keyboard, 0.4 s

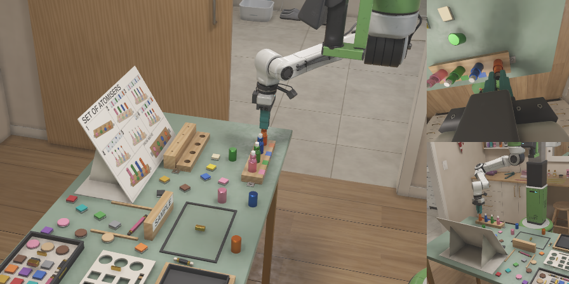R 189 899 1723, 0 100 0, 26 0 97, 12. Base. Camera 1804, 1 49 87, 100 -2 0

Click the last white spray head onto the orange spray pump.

> f4 x12
